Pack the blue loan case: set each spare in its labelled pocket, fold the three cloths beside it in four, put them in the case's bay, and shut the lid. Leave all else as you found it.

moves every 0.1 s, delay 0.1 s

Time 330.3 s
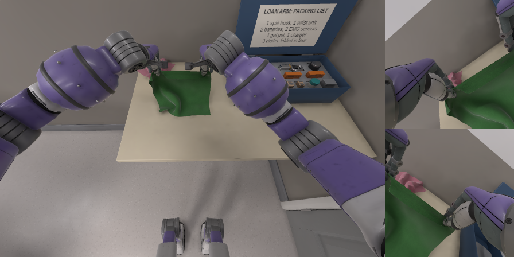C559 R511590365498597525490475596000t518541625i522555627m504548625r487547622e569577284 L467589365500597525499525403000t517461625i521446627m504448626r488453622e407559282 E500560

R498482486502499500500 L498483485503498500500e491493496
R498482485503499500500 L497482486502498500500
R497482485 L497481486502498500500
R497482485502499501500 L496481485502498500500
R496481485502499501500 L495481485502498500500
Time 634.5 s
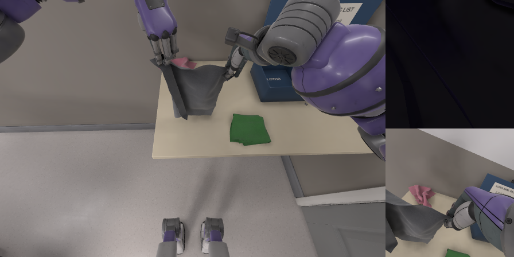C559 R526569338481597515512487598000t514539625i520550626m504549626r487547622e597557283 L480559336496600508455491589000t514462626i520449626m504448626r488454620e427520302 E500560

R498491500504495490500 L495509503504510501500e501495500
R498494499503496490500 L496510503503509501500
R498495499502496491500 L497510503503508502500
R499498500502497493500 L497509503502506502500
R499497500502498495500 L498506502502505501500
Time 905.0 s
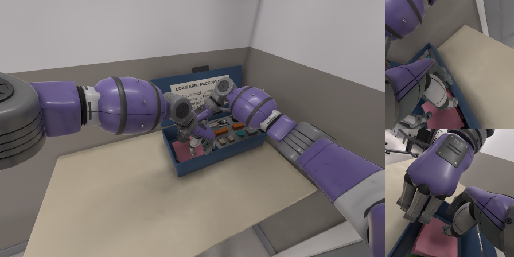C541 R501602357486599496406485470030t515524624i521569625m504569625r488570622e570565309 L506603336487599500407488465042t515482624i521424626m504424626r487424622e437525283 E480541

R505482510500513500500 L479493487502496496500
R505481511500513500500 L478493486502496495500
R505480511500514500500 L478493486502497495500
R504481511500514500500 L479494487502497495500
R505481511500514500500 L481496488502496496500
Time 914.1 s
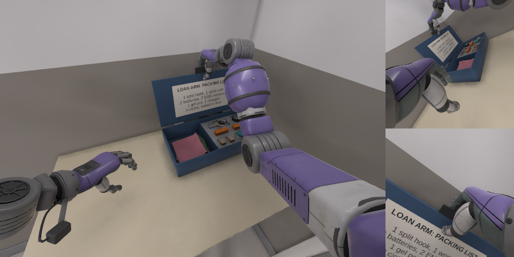C541 R511557406481588544465452580029t515524624i521569626m504569625r488570622e546571309 L451596307516594530457534416050t515486624i521421625m504421626r487421622e386515234 E480541

R502499495
R502499495
R503499495
R503499495i500501500
R502499494
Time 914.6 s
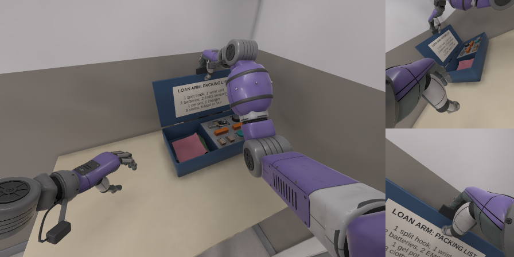C541 R513557404481587545465451580029t515524624i521568625m504569625r488570622e547573308 L451596307516594530457534416050t515486624i521421625m504421625r487421622e386515234 E480541

R502499494
R502500495501500500500
R502499495r499500500
R502500494e498504497
R503500494r499500499
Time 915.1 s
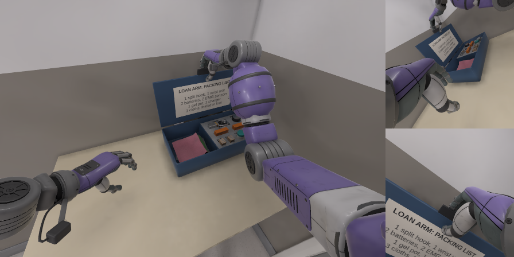C541 R514556401481587546465450580030t515524624i521569625m504569625r487570622e548575306 L451596307516594530457534416050t515486624i521421625m504421626r487421622e386515234 E480541

R502500495r500499499
R503499495500500501500
R503500494
R502500494501500500500
R502500495
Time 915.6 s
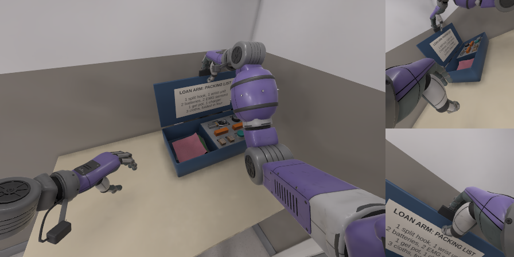C541 R515556398480587546465450579030t515524624i521569625m504569625r487570621e548577305 L451596307516594530457534416050t515486624i521421625m504421625r487421622e386516234 E480541

R502500495
R502500495501500501500
R503501494
R503501494
R502500495
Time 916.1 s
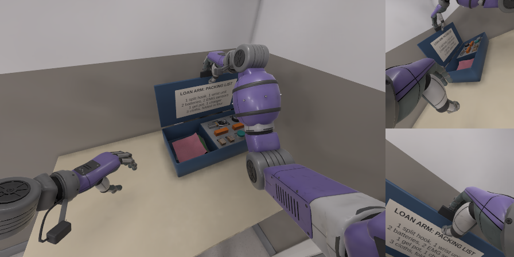C541 R517556395479586547466448578030t515524624i521569625m504569625r487570621e550580303 L451596307516594530457534416050t515486624i521421625m504421625r487421622e386516234 E480541

R502500495501500500500e498504497
R502501495
R502501494
R503500494501500501500r500500501
R503501495
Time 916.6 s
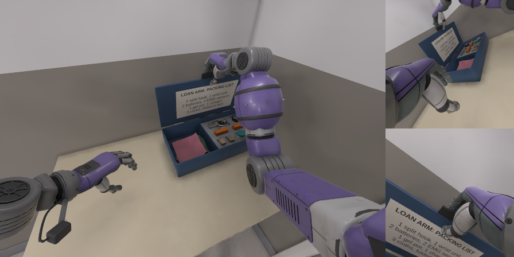C541 R518557392479585548466447578030t515524624i521569625m504569625r487569621e550582301 L451596307516594530457534416050t515486624i521421625m504421625r487421622e386516234 E480541

R502501495
R502501495501500500500
R502501495
R502501495
R502501495e495504496
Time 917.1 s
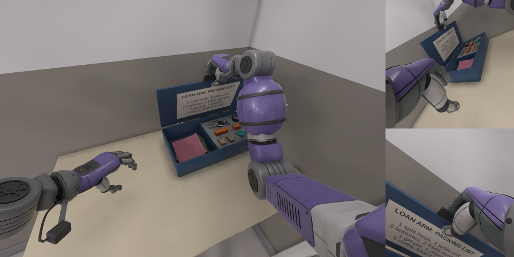C541 R519557389479584550466446577030t515524624i521569625m504569625r487570622e551584299 L451596307516594530457534416050t515486624i521421625m504421625r487421622e386516234 E480541

R502501496501499501500e493504496
hold
R500500500500500500500
R500500500
hold
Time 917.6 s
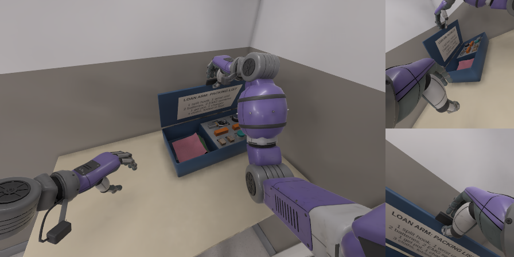C541 R519557388478584550466445576030t515524624i521569625m504569625r487570622e549585298 L451597307516594530457534416050t515486624i521421625m504421626r487421622e386516234 E480541

R500500499
R502501497
R503502494501500500500
R504502491502500501500
R505503489502500501500
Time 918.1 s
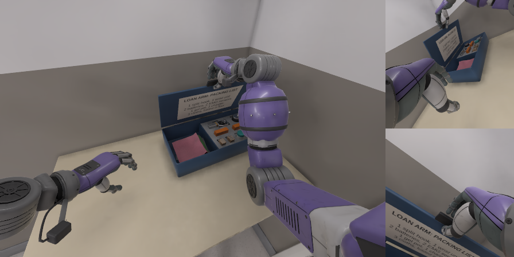C541 R521558386477583551467444576030t515524624i521569625m504569625r487570622e549587296 L451596307516594530457534416050t515486624i521421625m504421625r487421622e386516234 E480541

R505504487502500501500
R505504487502500501500
R506505487502500501500
R506505488502500501500
R505506488502500501500t500501500
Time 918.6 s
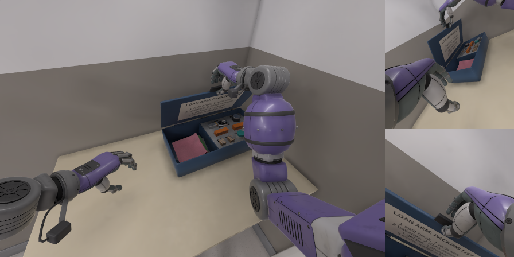C541 R523560379476580555468440574030t515524624i521569625m504569625r487570622e551593289 L451596307516594530457534416050t515486624i521421625m504421625r487421622e386516234 E480541

R505507488502500501500
R505507488503500501500
R505507488503500501500t500502500
R505507488502500501500
R505508488502500501500t501502500
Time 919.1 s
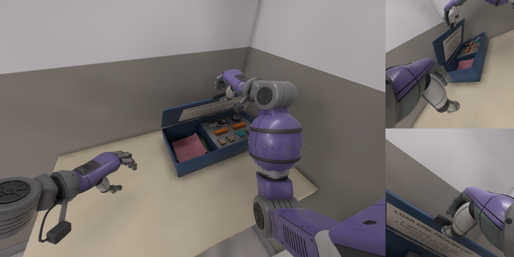C541 R526564373474577558469436571030t515524625i521569625m504569625r487570622e553599281 L451596307516594530457534416050t515486624i521421625m504421626r487421622e386516234 E480541

R505509489503500501500
R505509490503500501500t501502499
R504509490502500501500e507508482
R504510489502500501500e507508481
R505510489503500501500t500502500
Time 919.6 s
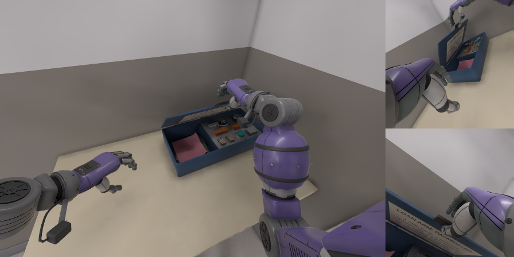C541 R529569367473574562470432567030t515524624i521569625m504569625r487570622e555603271 L451597307516594530457534416050t515486624i521421625m504421625r487421622e386516234 E480541

R504510490503500502500
R504510491503500501500
R504511491502499501500
R504511491502500501500
R504511491502500501500
